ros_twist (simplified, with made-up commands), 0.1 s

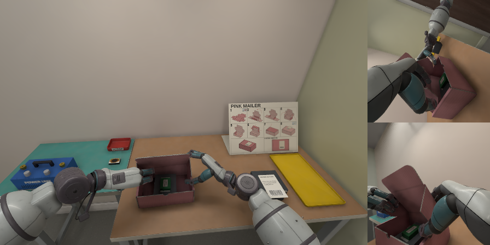R 696 85 117, -3 88 -47, 74 33 58, 75, tips 24 12 154, 30 107 155, 6 107 155. L 610 260 130, 68 -7 -73, -21 94 -28, 49, tips 22 -19 153, 29 -89 154, 6 -89 154. Base. Head 9 32. Camera 191 15 686, 84 14 -53, 16 -99 0

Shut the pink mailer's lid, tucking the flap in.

right_twist: {linear: {x: 0.000, y: 0.000, z: 0.000}, angular: {x: 0.00, y: 0.00, z: 0.00}}
right_gripper: {position: 0.051}
right_thumb: {thumb_x: 0.004, thumb_y: 0.028, thumb_z: 0.002}
right_index: {index_x: -0.005, index_y: -0.016, index_z: 0.000}
right_middle: {middle_x: 0.000, middle_y: 0.000, middle_z: 0.000}
left_twist: {linear: {x: 0.000, y: 0.000, z: 0.000}, angular: {x: 0.00, y: 0.00, z: 0.00}}
left_gripper: {position: 0.054}
left_thumb: {thumb_x: -0.012, thumb_y: -0.010, thumb_z: 0.001}
left_index: {index_x: 0.000, index_y: 0.000, index_z: 0.000}
left_middle: {middle_x: 0.000, middle_y: 0.000, middle_z: 0.000}
cmd_vel: {linear: {x: 0.000, y: 0.000}, angular: {z: 0.00}}
head: {pan: 0.00, tilt: 0.00}
